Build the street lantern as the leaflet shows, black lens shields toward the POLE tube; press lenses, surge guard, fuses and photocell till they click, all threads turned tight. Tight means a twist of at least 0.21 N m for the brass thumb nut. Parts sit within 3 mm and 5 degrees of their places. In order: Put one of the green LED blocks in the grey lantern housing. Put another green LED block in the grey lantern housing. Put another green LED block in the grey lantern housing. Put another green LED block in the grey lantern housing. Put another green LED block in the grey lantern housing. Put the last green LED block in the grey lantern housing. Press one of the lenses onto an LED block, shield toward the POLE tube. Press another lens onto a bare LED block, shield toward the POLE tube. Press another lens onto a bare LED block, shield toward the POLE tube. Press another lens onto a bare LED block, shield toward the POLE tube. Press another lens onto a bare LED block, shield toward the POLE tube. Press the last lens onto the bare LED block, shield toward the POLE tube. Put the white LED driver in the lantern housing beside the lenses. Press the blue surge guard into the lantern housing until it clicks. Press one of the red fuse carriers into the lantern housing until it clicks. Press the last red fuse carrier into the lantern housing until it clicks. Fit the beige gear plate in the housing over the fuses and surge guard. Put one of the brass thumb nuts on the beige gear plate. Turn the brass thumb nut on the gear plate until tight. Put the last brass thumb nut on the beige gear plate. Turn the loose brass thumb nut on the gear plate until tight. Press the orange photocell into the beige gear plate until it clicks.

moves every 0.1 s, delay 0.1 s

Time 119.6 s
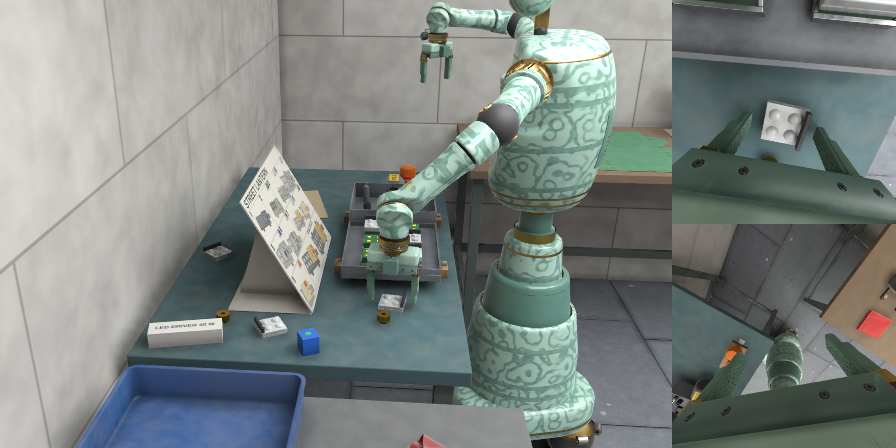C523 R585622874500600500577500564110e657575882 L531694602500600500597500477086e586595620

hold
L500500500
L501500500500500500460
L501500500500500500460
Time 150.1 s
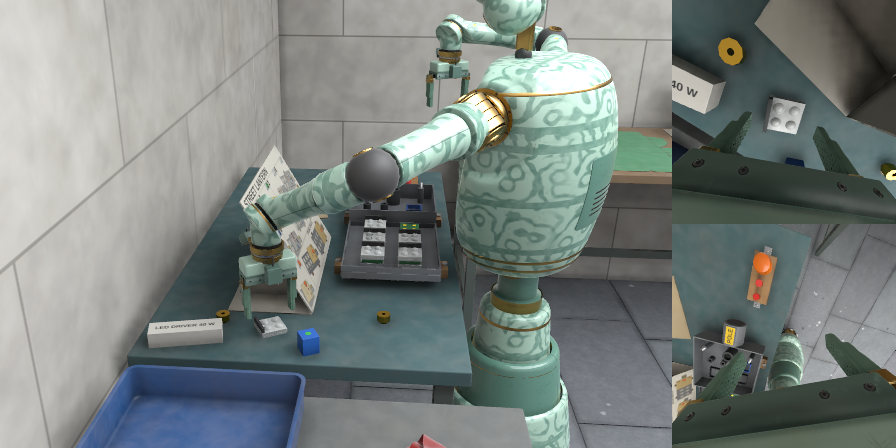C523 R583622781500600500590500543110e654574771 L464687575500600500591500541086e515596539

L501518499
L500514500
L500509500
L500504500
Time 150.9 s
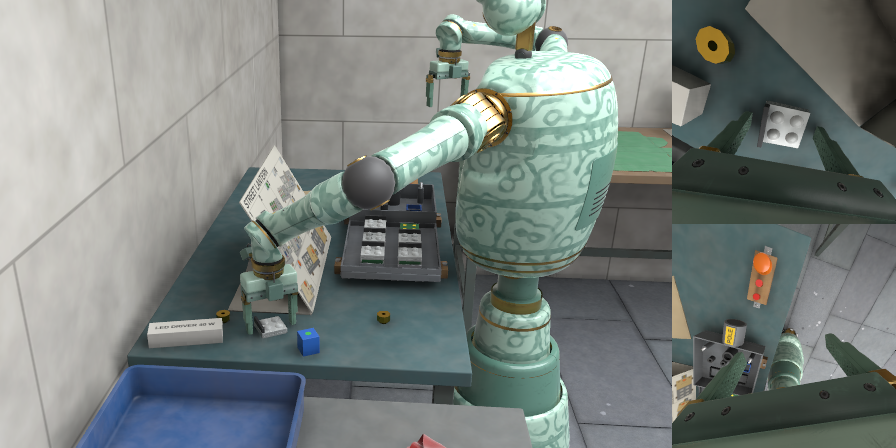C523 R583622781500600500590500543110e654574771 L464694575500600500591500541077e514600540

L500500500500500500460
L500500500500500500460
L500500500500500500490
L500500500500500500490
L500500500500500500490
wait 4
L500481499
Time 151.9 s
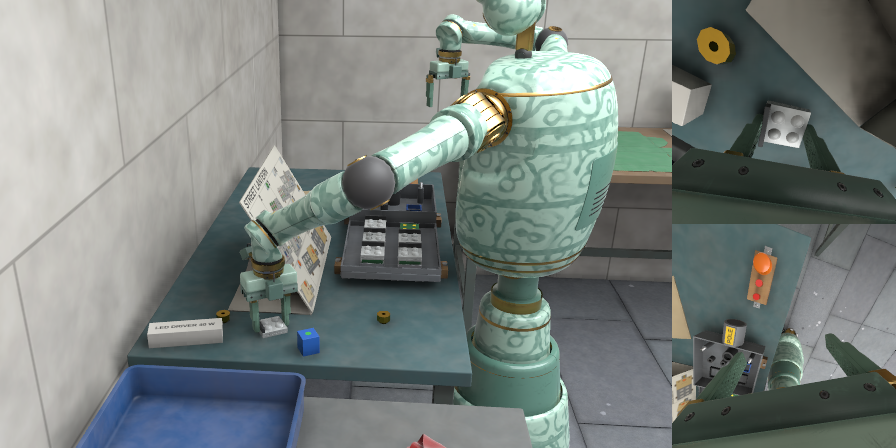C523 R583622781500600500590500543110e654574771 L464694575500600500591500541055e514600540

L500461499
L500447500
L501443501
L501442501500501500500
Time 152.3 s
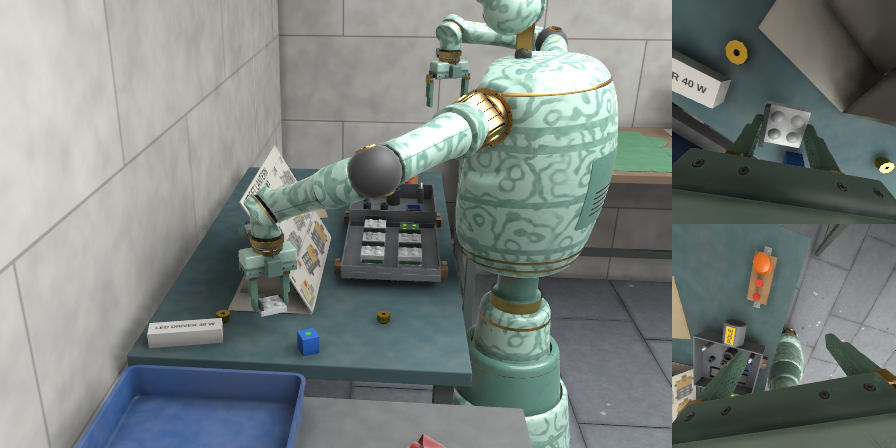C523 R583622781500600500591500543110e654574771 L464675575499600500591500541055e518591536

L501442502500503500500
L502443507500507499500
L505446514500510499500
L509451523499514500500
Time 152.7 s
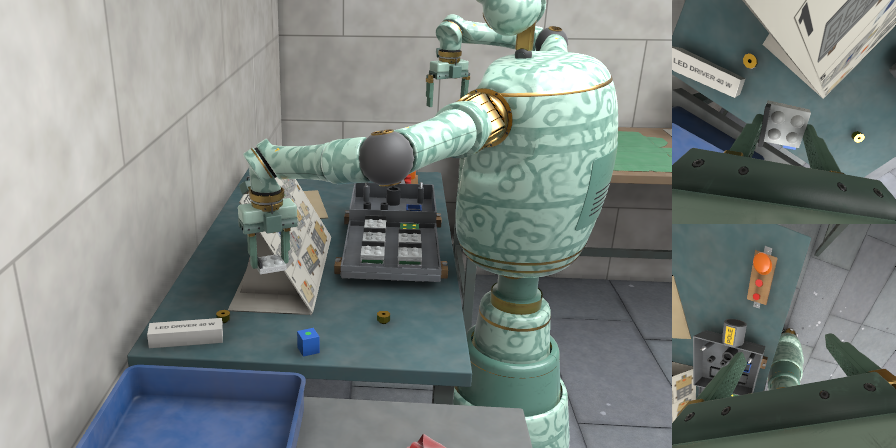C523 R583622781500600500591500543110e654574771 L465652578500600500594500533055e521585533

L513457531500517500500
L516465538500519499500
L518473541500520499500
L520482542500520500500
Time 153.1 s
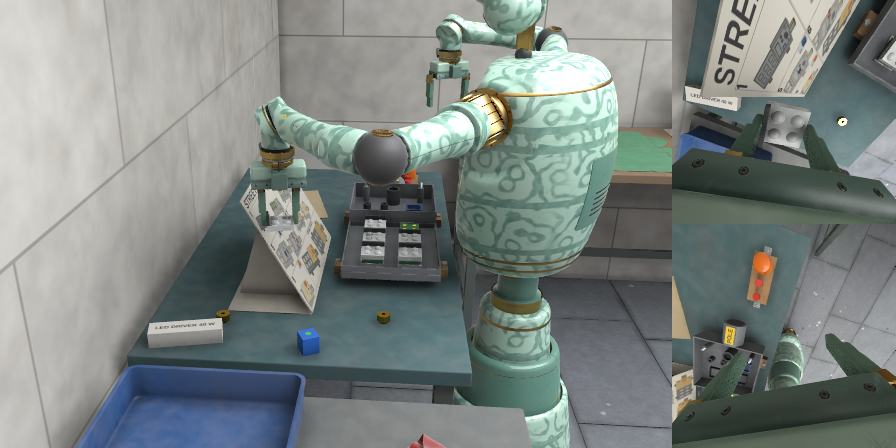C523 R583622781500600500590500543110e654574771 L471637593500600500600500508055e517588537

L522488542500520500500e481510517
L523493542500520500500
L524497542500520500500
L526501541501520499500
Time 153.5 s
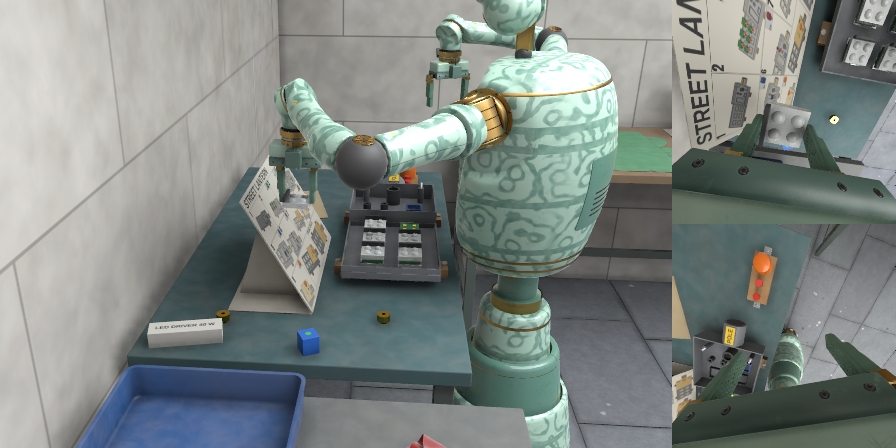C523 R583622781500600500590500543110e654574771 L480634610499600499598501479055e509592545

L527502540501520499500
L528505539500520499500
L529507539500520500500
L529508539501520500500
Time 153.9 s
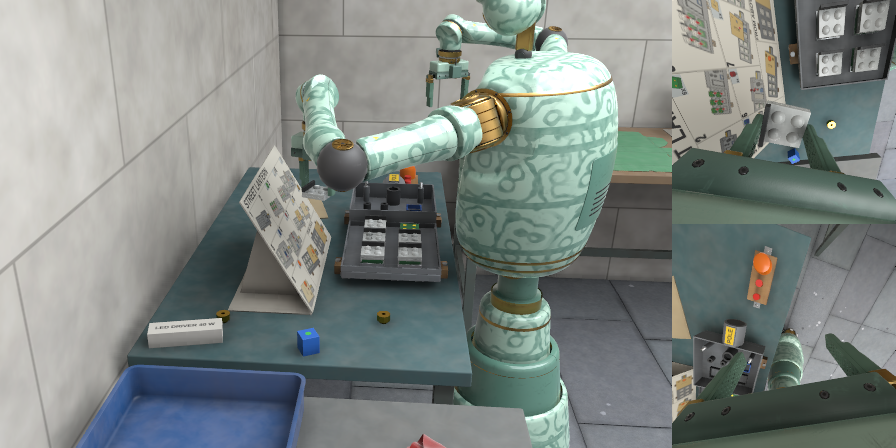C523 R583622781500600500590500543110e654574771 L492636627500600499588500452055e501597557

L530510537501520500500
L532512536500520500500
L533513535500519500500
L534514534501519499500
